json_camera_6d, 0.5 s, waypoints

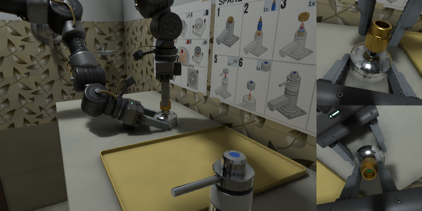R 22 -16 668, 1 96 29, 9 -29 95, 32. L 12 47 686, 92 29 25, 17 29 -94, 71. Camera 264, -1 -95 -30
{"right": {"position": [0.022, -0.016, 0.668], "rotation": [-0.996, -0.019, 0.092, 0.093, -0.294, 0.951], "gripper": 0.032}, "left": {"position": [0.012, 0.047, 0.686], "rotation": [0.352, -0.909, -0.222, 0.166, 0.294, -0.941], "gripper": 0.071}}

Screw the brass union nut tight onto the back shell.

{"right": {"position": [0.022, -0.015, 0.669], "rotation": [-0.465, -0.258, 0.847, 0.885, -0.144, 0.442], "gripper": 0.001}, "left": {"position": [0.012, 0.047, 0.686], "rotation": [0.352, -0.909, -0.222, 0.166, 0.294, -0.941], "gripper": 0.062}}
